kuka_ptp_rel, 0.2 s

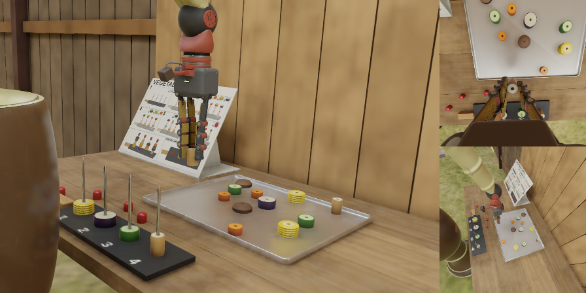R joints 5 14 41 98 -1 25 -4, 517 -46 159, 1 -1 -100, -1 -100 1, 23. Torso joints 372. Base. Camera -137 -728 372, 72 66 -21, 69 -73 5

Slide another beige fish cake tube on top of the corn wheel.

PTP_REL {A1 -3.11, A2 -4.89, A3 1.15, A4 5.47, A5 -0.05, A6 -1.71, A7 3.16}
GRIP(13.1)
